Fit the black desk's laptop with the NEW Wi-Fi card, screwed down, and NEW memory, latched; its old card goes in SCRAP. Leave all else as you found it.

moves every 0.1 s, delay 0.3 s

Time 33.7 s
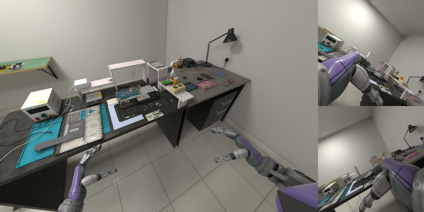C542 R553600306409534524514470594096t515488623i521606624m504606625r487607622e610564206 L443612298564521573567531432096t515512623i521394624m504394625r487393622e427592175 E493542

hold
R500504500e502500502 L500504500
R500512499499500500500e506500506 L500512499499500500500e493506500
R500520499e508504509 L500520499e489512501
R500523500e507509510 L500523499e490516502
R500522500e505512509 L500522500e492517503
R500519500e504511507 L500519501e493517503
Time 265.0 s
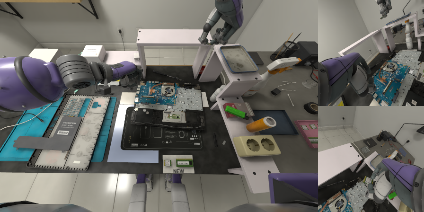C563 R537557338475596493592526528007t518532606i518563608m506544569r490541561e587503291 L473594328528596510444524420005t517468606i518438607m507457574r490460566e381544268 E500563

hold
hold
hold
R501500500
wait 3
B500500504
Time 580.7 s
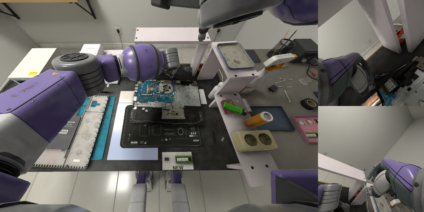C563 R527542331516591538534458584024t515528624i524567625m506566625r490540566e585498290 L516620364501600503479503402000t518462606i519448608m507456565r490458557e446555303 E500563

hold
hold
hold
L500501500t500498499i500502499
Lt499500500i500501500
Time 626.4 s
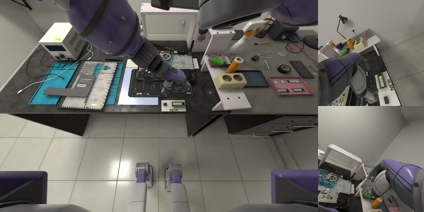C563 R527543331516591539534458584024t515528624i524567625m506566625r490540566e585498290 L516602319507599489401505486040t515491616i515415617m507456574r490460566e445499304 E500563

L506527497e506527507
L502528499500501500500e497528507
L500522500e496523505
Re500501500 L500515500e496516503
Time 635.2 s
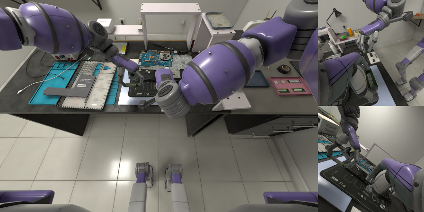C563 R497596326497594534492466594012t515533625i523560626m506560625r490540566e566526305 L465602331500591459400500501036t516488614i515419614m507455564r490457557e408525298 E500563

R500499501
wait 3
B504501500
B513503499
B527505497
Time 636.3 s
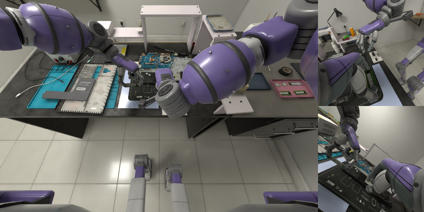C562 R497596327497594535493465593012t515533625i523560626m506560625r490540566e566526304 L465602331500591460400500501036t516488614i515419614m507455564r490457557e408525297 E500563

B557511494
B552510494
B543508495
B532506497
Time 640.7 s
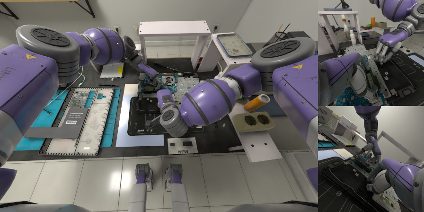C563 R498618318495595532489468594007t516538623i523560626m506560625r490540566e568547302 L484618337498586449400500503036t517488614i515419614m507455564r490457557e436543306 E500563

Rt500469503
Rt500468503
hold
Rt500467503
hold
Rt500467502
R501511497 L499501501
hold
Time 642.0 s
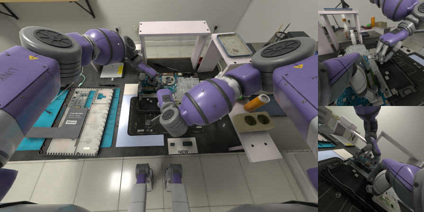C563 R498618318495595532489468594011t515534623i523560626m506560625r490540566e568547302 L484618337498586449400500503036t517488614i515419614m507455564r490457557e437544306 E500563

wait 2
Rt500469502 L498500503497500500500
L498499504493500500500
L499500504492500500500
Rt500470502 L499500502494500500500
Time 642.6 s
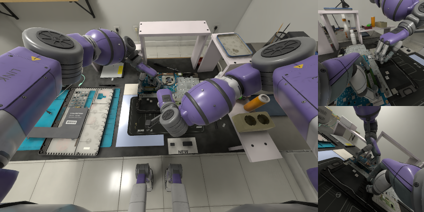C563 R498618318495595532489467594010t515534624i523560626m506560625r490540566e568547302 L484618337498586449400500504035t517487614i515418614m507455564r490457557e437544306 E500563

L499499501497500500500e526515494
hold
hold
hold
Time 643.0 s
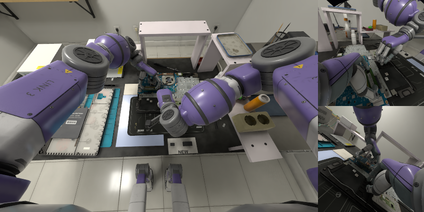C563 R498618318495595532489468594011t515534623i523560626m506560625r490540566e567547302 L484617338498580441400500504035t518487614i515418614m507455564r490457557e449552305 E500563

Rt500471503
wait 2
R501510495 L499500500e489494503
R501510493 L499500497 B502500500
R501510490t499472504 L499500494 B506500500
R501510487 L500500492 B509500500
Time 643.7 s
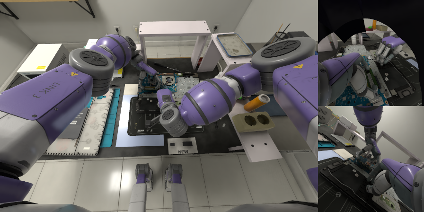C563 R498618318495595532489468594011t515534623i523560626m506560625r490540566e568547302 L484617337498580440400500504035t517487614i515418614m507455564r490457557e453554304 E500563

R501510485 L500501490 B511500500
R501511484 L500500489 B512500500
R501511484 L500500488 B513500500
R501511484t500471502 L500500488 B512500500
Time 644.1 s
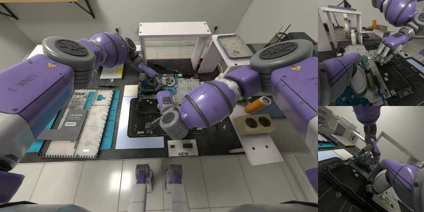C563 R498618315495595532489468594009t515536624i523560626m506560625r490540566e567548301 L484617335498580440400500504035t516487614i515418614m507455564r490457557e442549305 E500563

R501511486e493508499 L500501489 B511500500
R501511487 L500500491 B510500500
R501511490t500470502 L500500493 B508500500
R501511492 L500500496 B505500500
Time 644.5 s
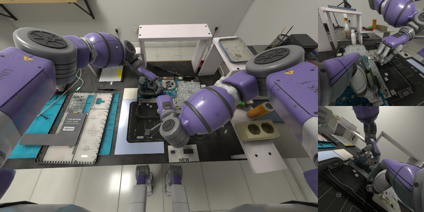C563 R498618310495595532489468594009t515536624i523560626m506560625r490540566e567551300 L484617329498580440400500504035t516487614i515418614m507455564r490457557e434544305 E500563

hold
Rt501471502
hold
hold
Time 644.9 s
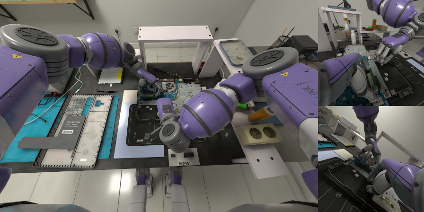C563 R498618307495595532489468594010t515535624i523560626m506560625r490540566e565552301 L484617326498580440400500504035t517487614i515418614m507455564r490457557e430542305 E500563

hold
R500500500500500500500 L500501501500501500500
Rt501471503 L500501502500502499500
L499501503500502499500
Rt501480502 L499501503
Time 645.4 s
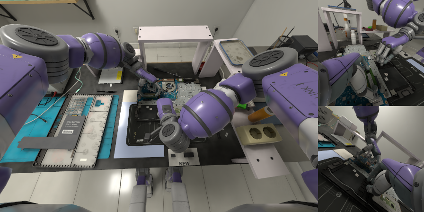C563 R498618307495595532489468594010t515535623i523560626m506560625r490540566e565552301 L484617326498580440400500504035t517487614i515418614m507455564r490457557e430542305 E500563

Rt500483502
Rt499485502
Rt499487502
Rt499489501
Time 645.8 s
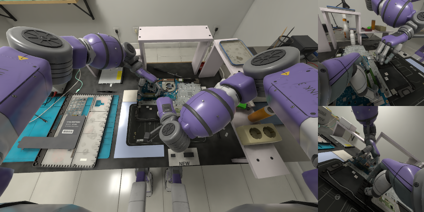C563 R498616308495594532489467594020t516525625i523560626m506560625r490540566e565552301 L484618327497580440400501506035t518487614i515418614m507455564r490457557e432544306 E500563

Rt499490501
Rt498491501
Rt498493501
Rt498494501
Rt498495501
Rt498496500 L500501503
Rt498496500 L501501503
Rt498497500
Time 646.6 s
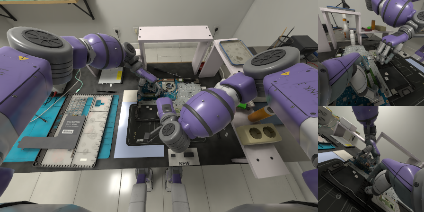C563 R498616307495595532489468594017t516528626i523560626m506560625r490540566e566552301 L484618327497580440400501506035t518487614i515418614m507455564r490457557e432544306 E500563

Rt498498500
Rt498499500
hold
Rt497500500
hold
Rt498500501
Rt498500501
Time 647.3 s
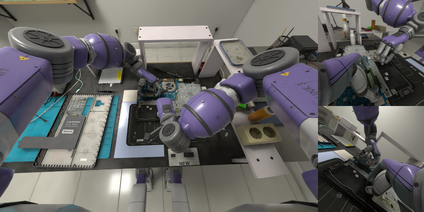C563 R498617307495595532489468594014t515531625i523560626m506560625r490540566e566552301 L484618327497580440400501506035t519487614i516419614m507455564r490457557e432544306 E500563

R501504502 L500501502501500500500
R501505502t498499500 L500501501504500500500
R501507502 L500501500506501500500
R501508501 L500501500507501500500
R501508501t499495501e503508496 L500501500507501500500
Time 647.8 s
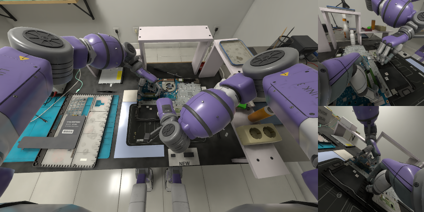C563 R498617307495595532489468594011t515534625i523560626m506560625r490540566e565552301 L484618327497580440400501506035t519487614i515419614m507455564r490457557e432544306 E500563

L499501501505500500500
R502507502t500492502 L499501502
Rt500491502 L499502504500501500500
Rt500490502 L499502505500502499500
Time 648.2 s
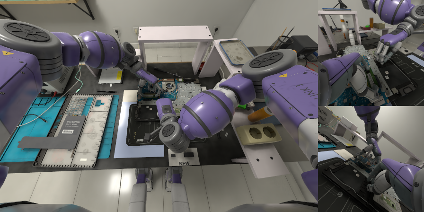C563 R497618307495595532489468594007t514538623i523560626m506560625r490540566e566554300 L484618327497586449400501507035t518487614i515419614m507455564r490457557e427540305 E500563

L499502505
Rt500489503 L499503506500501500500
Rt500488503
Rt500487503
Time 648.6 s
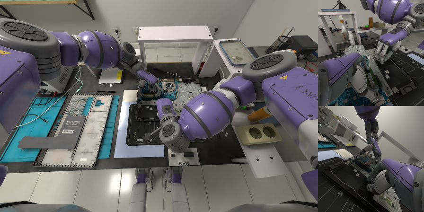C563 R498618307495595532489468594007t514538623i523560626m506560625r490540566e566554300 L484618327497586450400501508035t519487614i515419614m507455564r490457557e427540306 E500563

L499502505
Rt501486504
Rt501486504
Rt501485504
Rt501484503
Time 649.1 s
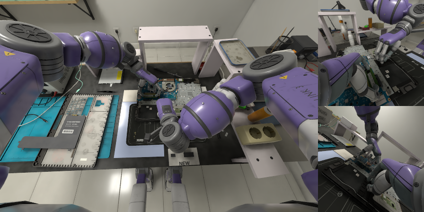C563 R498618307495594532489467594008t515537623i523560626m506560625r490540566e566554300 L484618327497586449400502510035t520487614i516419614m507455564r490457557e428541306 E500563

hold
Rt501483503
Rt501483503 L499501502501499500500
Rt501482503 L499500500501498501500
L500501500
Rt502482503 L500501501501499500500
Rt502482503 L500501501
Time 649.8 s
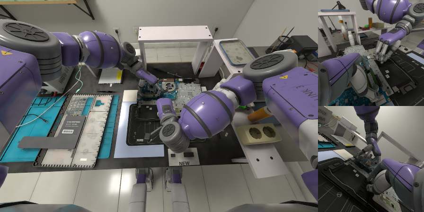C563 R498618307495594532489467594009t515536624i523560626m506560625r490540566e566554300 L484618327497587450400501509035t519487614i516418614m507455564r490457557e427540305 E500563

Rt502481503
hold
hold
Rt502481503
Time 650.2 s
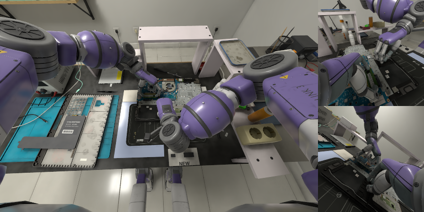C563 R498618307495594532489467594010t515535624i523560626m506560625r490540566e566554300 L484618327497587451400501508035t518487614i515419614m507455564r490457557e426539305 E500563

hold
Rt502480503
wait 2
Rt502480503 L500501501500500499500
L499501501499500499500
Rt502479503
L500501502
L500502503500501499500
L500502504
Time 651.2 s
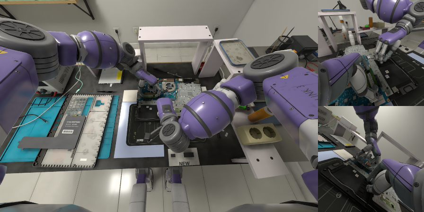C563 R498618307495594532489467594010t515535624i523560626m506560625r490540566e566554300 L484618327497587450400501508035t518487613i515418614m507455564r490457557e426540305 E500563

L499502505
L499502506
Rt502478503 L499503507500501499500
hold
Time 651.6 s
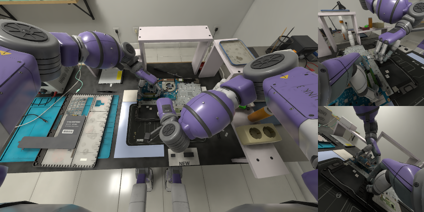C563 R498618308495594533489467594010t515535624i523560626m506560625r490540566e566554300 L484619327497587450400502509035t519487614i516419614m507455564r490457557e427540305 E500563

hold
hold
hold
hold
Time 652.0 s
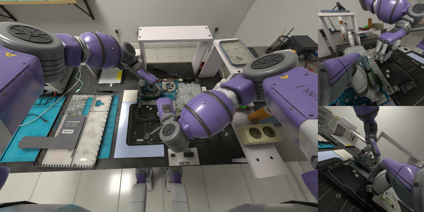C563 R498618308495594533489467594010t515535624i523560626m506560625r490540566e566554300 L484619328497586450401503510035t521487614i516419614m507455564r490457557e428541306 E500563

Rt502477503
Rt501477503
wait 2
R500509499 L499503506
R501510499 L499503508501500500500
R501510499t501476503 L499503508
L499503508500500500500
L499503508
hold
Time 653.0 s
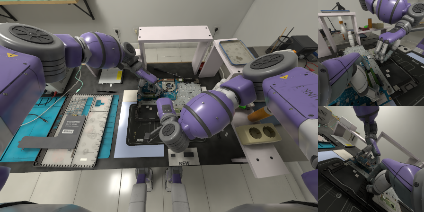C563 R498618308495594533489467594010t515535624i523560626m506560625r490540566e566554300 L484619328497587450401503511035t522487614i517419614m507455564r490457557e429542306 E500563

Lt495488497i500512497m500500499r500500499
Rt500475503 Lt494493498i499508498m500501500r500501500
Lt494497499i499504499m500501502r500501502
Lm500501504r500501503
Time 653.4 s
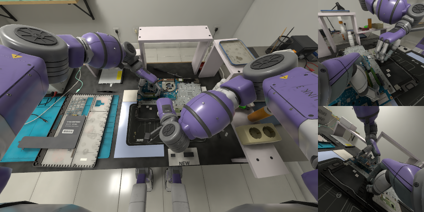C563 R498618308495594533489467594010t515535624i523560626m506560625r490540566e566554300 L484619329497586450401503511034t521487613i517419614m507455563r490457556e430542306 E500563

Lm500500504r500501504
hold
Rt500474503
R501510499 L499502504501499501500t494496499i498506499m500500501
L500501501501498501500t494495499
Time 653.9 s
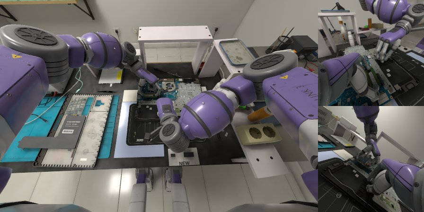C563 R498618308495594533489467594010t515535624i523560626m506560625r490540566e566554300 L484619329497586450401503511034t521487613i517419614m507456567r490458559e430543306 E500563

L500500500501497501500t495494499i499507499
L500500499t496496499i499504499
hold
L500500500499499500500
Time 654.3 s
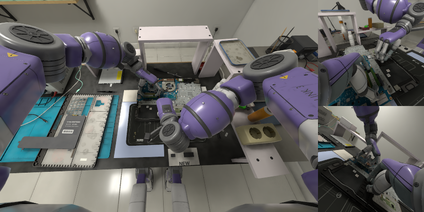C563 R498618308494594533489467594010t515535624i523560626m506560625r490540566e566554300 L484619328497587450401502510035t519487613i516419614m507456568r490459561e429542306 E500563

hold
Rt500474503
hold
Rt500473502
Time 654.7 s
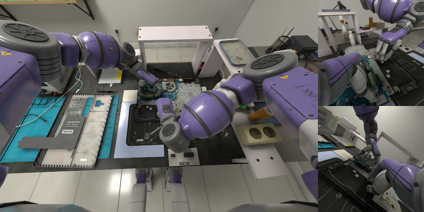C563 R498618307494594533489467594010t515535624i523560626m506560625r490540566e566554300 L484619327498587450400502508035t517487613i515419613m507456568r490459561e427541305 E500563

hold
hold
L500500500
L500500500500501500500
Rt500475503 L500500500
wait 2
Rt500476504
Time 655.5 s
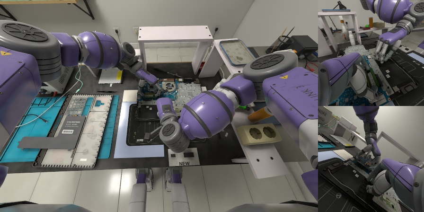C563 R498618308494594533489467594011t515534623i523560626m506560625r490540566e566554300 L484619327497587450400502508035t517487613i515419613m507456568r490459561e427540305 E500563

hold
Rt500477504
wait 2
R501508499t500469502i500507500m500506500
R501505499t500462500i500512500m500512500
R501500499t500459499i500511500
R500496498t500460498
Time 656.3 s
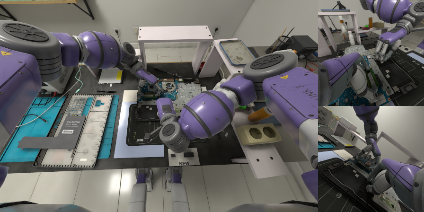C563 R498618307494594533489467594010t515535624i523560626m506560625r490540566e566554300 L484619327497587450400502509035t516488613i515419613m507456568r490459561e427540305 E500563

R496494499498501499500t499464498
R489496503496503499500t501477497
R481497508495506500500t501504501e480501505
R476498510494507500500t501523502e475502505
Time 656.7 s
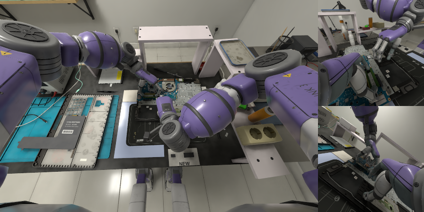C563 R497615308495595532489468594050t515507625i523572626m506572625r490540566e567553300 L484619327497587450400502509035t516488613i515419613m507456568r490459561e427540305 E500563

R476500510494507500500t501526502e476503504
R479501509494506500500t499518500
R487502507496504500500
R494503504497501500500
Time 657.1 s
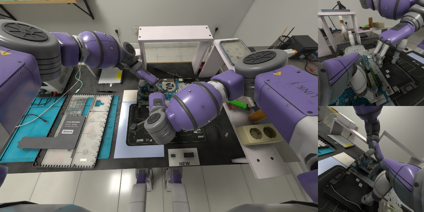C563 R489614310498597524497476597049t516508625i523572626m506572625r490540566e560553302 L484619327497587450400502509035t516488613i515419613m507456568r490459561e427540305 E500563

R498503502499500500500
hold
Rt500501500
hold
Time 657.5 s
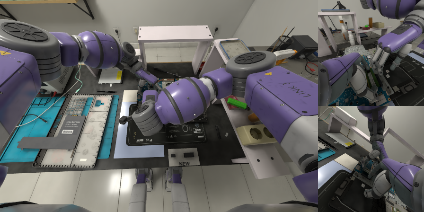C563 R484615313499598518502482598037t515520625i523572626m506572625r490540566e554555302 L484618327497587450400502509035t516488613i515419613m507456568r490459561e427540305 E500563

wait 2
R499502502
R498503505
R499505504
R500506501
R500507500 L500501501
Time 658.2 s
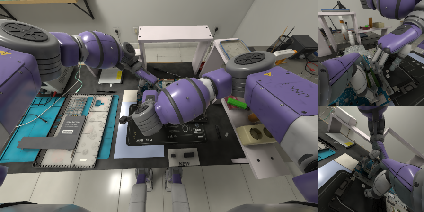C563 R484616313499598519502481598036t515521625i523572626m506572625r490540566e554555302 L484618327497587450400502509035t516488613i515419613m507456568r490459561e427540305 E500563

R501508500 L500501502
R501509500t501499500 L500501504500500499500
L500502504
hold
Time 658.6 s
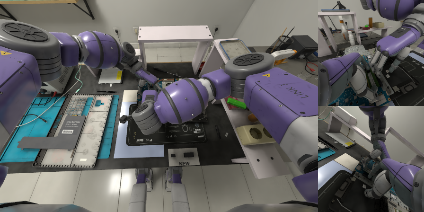C563 R483617314499598519502481598035t514522624i523572626m506572625r490540566e554555302 L484619327497587450400502509035t516488613i515419613m507456568r490459561e427540305 E500563

Rt502497501
Rt502496501 L500501504500500500500
hold
Rt502495501
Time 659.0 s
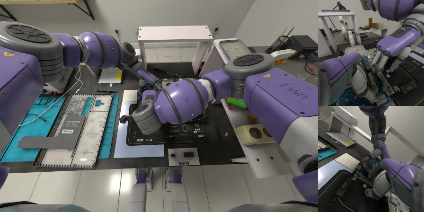C563 R483617314499598518502482598034t514524624i523572626m506572625r490540566e554556302 L484619328498587450400502509035t518488613i516419613m507456568r490459561e428541305 E500563

hold
Rt503495502
Rt503494502
Rt503491502i500503500m500503500
R501508502t503487501i500505500m500505500 L499502504
R501508503500500499500t503486501 L499502505
R501508503t503486501 L499502505501500500500
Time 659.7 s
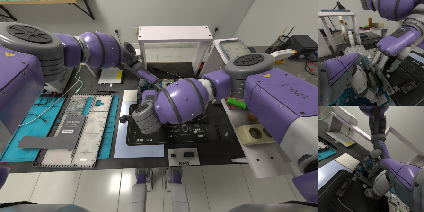C563 R483617314499598518502482598034t514523624i523572626m506572625r490540566e554556302 L484619328497587450400502510035t518488613i516419613m507456568r490459561e428541306 E500563

R501508502t503486501m500502500
R501508502500500500500
Rt503486501i501502500m500503501
Rt504486500i501503500m500504501
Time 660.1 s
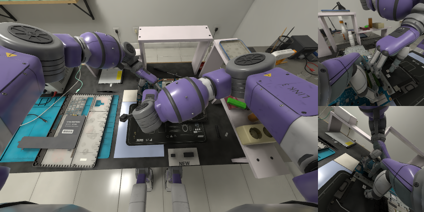C563 R484617315499598518502482598041t515520624i523576626m506575625r490540566e554555302 L484619328497587450401503510035t519488613i516419613m507456568r490459561e428541306 E500563

Rt504485500i501504500m500505501 L499501504
Rm500506501
Ri500505500
Rm500507501
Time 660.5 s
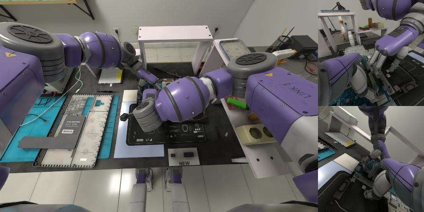C563 R484617315498598517502483598041t515518624i524575625m506574625r490540566e555555302 L484619328497587450401503510035t519488613i516419613m507456568r490459561e428541306 E500563

Rt502488500i500505500
Rt501489501m500507502
Ri501505501m500507502
Rt500487500i501509500m500512501
